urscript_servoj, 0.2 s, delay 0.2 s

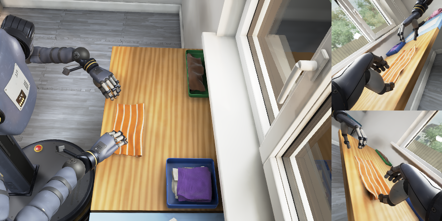R joints 96 61 -131 131 144 21 -68, 433 -90 829, 31 41 -86, 52 68 52, 49, tips 15 15 124, 21 79 126, 4 79 125, -12 79 122, -28 82 109. L joints -25 30 7 136 73 -43 -41, 389 157 815, 43 -44 -79, -55 56 -62, 42, tips 14 -18 124, 21 -75 125, 4 -76 125, -13 -76 122, -28 -78 109. Torso joints 591. Base. Camera 577 -668 1846, 4 59 -80, 100 0 5
servoj([1.6746, 1.0629, -2.2880, 2.2893, 2.5118, 0.3636, -1.1785]) # right
rq_move(124) # right
set_thumb([0.015, 0.015, 0.124]) # right
set_index([0.021, 0.079, 0.126]) # right
set_middle([0.004, 0.079, 0.125]) # right
set_ring([-0.012, 0.079, 0.122]) # right
set_little([-0.028, 0.082, 0.109]) # right
servoj([-0.4351, 0.5155, 0.1210, 2.3723, 1.2714, -0.7543, -0.7117]) # left
rq_move(142) # left
set_thumb([0.014, -0.018, 0.124]) # left
set_index([0.021, -0.075, 0.125]) # left
set_middle([0.004, -0.076, 0.125]) # left
set_ring([-0.013, -0.076, 0.122]) # left
set_little([-0.028, -0.078, 0.109]) # left
set_torso([0.591])
set_base([0.000, 0.000, 0.0000])

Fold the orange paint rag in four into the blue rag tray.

servoj([1.8307, 0.9014, -2.3560, 2.2024, 2.6532, 0.2183, -1.1851]) # right
rq_move(91) # right
set_thumb([0.015, 0.007, 0.124]) # right
set_index([0.021, 0.086, 0.126]) # right
set_middle([0.004, 0.086, 0.125]) # right
set_ring([-0.012, 0.087, 0.122]) # right
set_little([-0.028, 0.089, 0.109]) # right
servoj([-0.6144, 0.4572, 0.1091, 2.3966, 1.4507, -0.6231, -1.0040]) # left
rq_move(138) # left
set_index([0.021, -0.076, 0.125]) # left
set_ring([-0.013, -0.077, 0.122]) # left
set_little([-0.028, -0.079, 0.109]) # left
set_base([0.000, 0.000, -0.0002])
